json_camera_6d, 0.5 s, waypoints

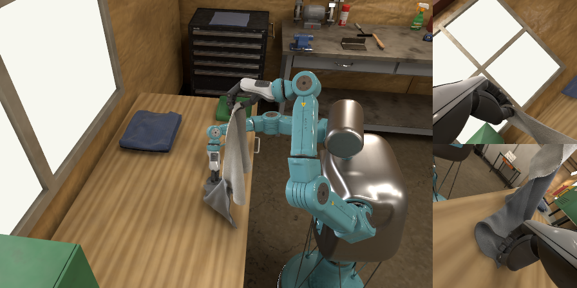R -4 163 1593, -1 77 64, -6 63 -77, 2, tips 16 41 122, 21 56 124, 4 59 124. L 58 -114 993, -51 55 66, 81 57 15, 0, tips 17 -41 124, 22 -55 125, 5 -56 125. Base. Camera 1979, 1 -77 -64
{"right": {"position": [-0.004, 0.163, 1.593], "rotation": [0.998, 0.046, -0.034, -0.055, 0.634, -0.772], "gripper": 0.002, "thumb": [0.016, 0.041, 0.122], "index": [0.021, 0.056, 0.124], "middle": [0.004, 0.059, 0.124]}, "left": {"position": [0.058, -0.114, 0.993], "rotation": [0.290, -0.611, 0.736, 0.808, 0.568, 0.154], "gripper": 0.000, "thumb": [0.017, -0.041, 0.124], "index": [0.022, -0.055, 0.125], "middle": [0.005, -0.056, 0.125]}, "base": [0.000, 0.000, 0.000]}

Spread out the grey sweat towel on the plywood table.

{"right": {"position": [-0.003, 0.166, 1.597], "rotation": [0.998, 0.042, -0.037, -0.055, 0.636, -0.770], "gripper": 0.000, "thumb": [0.020, 0.072, 0.105], "index": [0.020, 0.036, 0.114], "middle": [0.005, 0.048, 0.119]}, "left": {"position": [0.058, -0.114, 0.993], "rotation": [0.290, -0.611, 0.737, 0.808, 0.569, 0.153], "gripper": 0.000, "thumb": [0.021, -0.077, 0.103], "index": [0.019, -0.030, 0.112], "middle": [0.005, -0.044, 0.118]}, "base": [0.000, 0.000, 0.000]}
